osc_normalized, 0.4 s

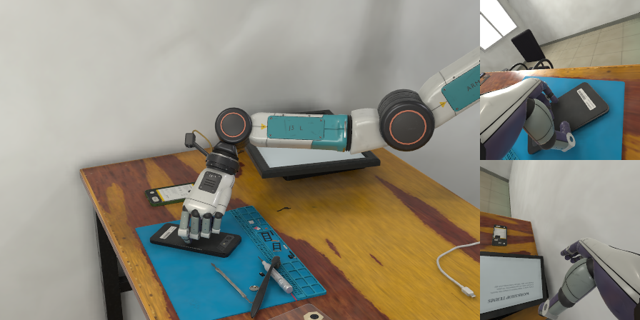R 541 13 402, 0 0 -100, 100 0 0, 93, tips 15 -10 122, 21 103 119, 4 105 123, -13 105 119, -28 101 98. L 641 500 10, 16 -2 -99, 3 -100 2, 23, tips 18 -19 106, 16 -77 106, 7 -37 86, -9 -31 78, -18 -32 70. Camera 44 1599 692, 38 -84 -39, -91 -40 -2

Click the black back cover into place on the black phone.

[-0.001, -0.001, 0.000, 0.000, 0.000, 0.000, -1.00, 0.000, 0.000, 0.000, 0.000, 0.000, 0.000, 0.000, 0.000, 0.000, 0.000, 0.000, 0.000, 0.000, 0.000, 0.000, -0.137, -0.108, 0.403, 0.000, 0.000, 0.000, 0.11, -0.021, 0.076, 0.076, -0.005, -0.070, 0.078, 0.000, 0.000, 0.000, 0.000, 0.000, 0.000, 0.000, 0.000, 0.000]
